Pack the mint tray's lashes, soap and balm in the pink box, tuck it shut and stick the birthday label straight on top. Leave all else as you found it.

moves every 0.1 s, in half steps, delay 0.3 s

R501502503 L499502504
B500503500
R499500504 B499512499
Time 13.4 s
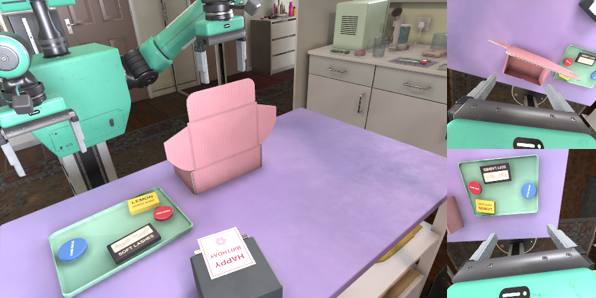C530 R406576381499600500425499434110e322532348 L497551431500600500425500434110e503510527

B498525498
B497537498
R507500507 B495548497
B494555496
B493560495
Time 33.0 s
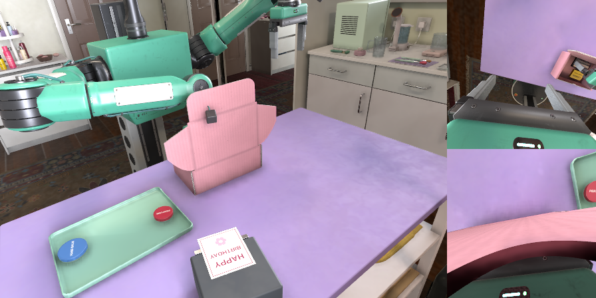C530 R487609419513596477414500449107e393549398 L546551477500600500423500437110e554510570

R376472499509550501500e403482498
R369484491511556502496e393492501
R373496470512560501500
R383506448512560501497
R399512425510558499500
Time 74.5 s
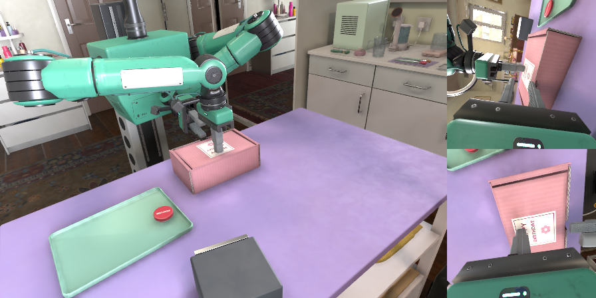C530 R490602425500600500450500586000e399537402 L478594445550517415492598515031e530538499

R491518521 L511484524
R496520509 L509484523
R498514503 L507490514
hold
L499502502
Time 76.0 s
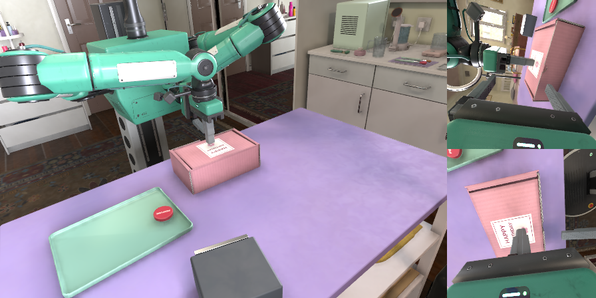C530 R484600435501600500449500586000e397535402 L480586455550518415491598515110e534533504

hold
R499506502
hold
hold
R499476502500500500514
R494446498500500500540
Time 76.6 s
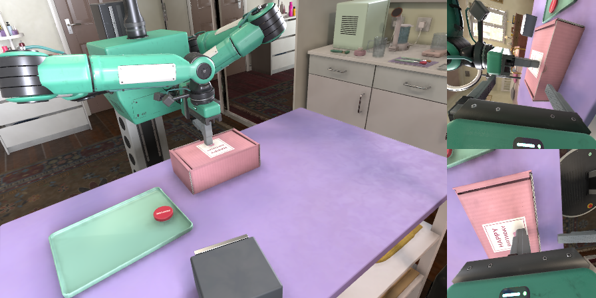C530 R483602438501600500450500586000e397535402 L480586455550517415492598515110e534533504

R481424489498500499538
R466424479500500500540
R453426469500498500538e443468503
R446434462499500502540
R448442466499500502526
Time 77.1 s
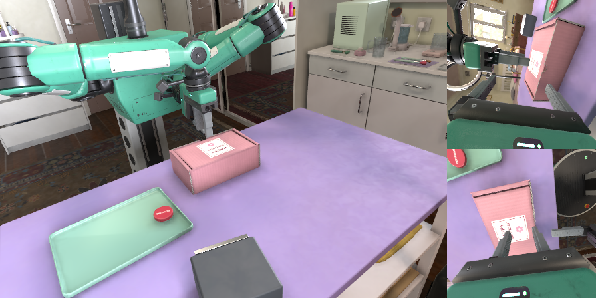C530 R480590436501600500450500586057e393531402 L480586455550518415491598515110e534533504

R458454472
R477476484500500500500
R492494497
hold
hold
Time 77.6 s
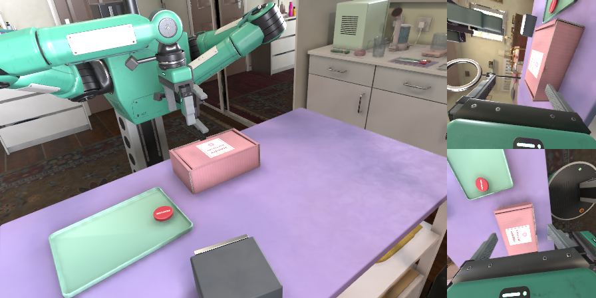C530 R468574426500600500449500586110e378526402 L480586455550518415492598515110e534533504

hold
hold
hold
hold
hold
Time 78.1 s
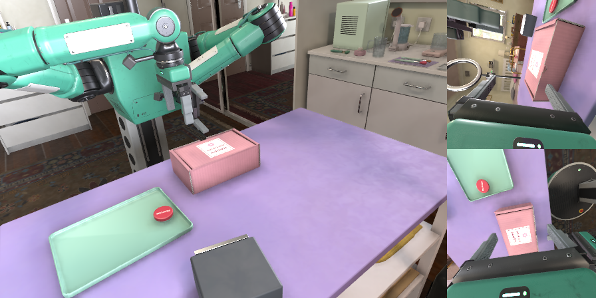C530 R468574426500600500449500586110e377526402 L480586455550518415491598515110e534533504

hold
hold
hold
hold
hold
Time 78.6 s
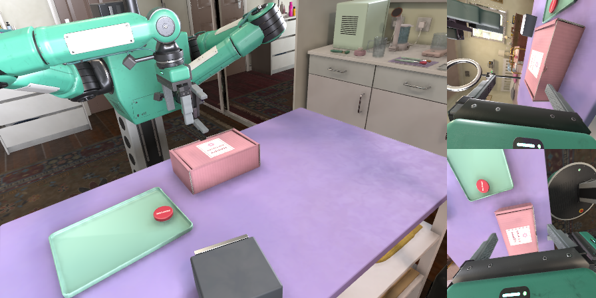C530 R468574426500600500449500586110e377526402 L480586455550518415491598515110e534533504

done
